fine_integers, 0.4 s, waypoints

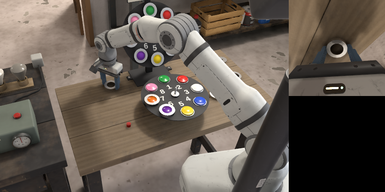R 615 400 17, 4 -3 -100, 63 78 0, 58. Camera -356 446 847, 72 -15 -68, -18 -98 2
61514,39952,1701,10375,29161,-301,5822

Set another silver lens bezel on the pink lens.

61143,39973,2521,10375,29159,-296,5303
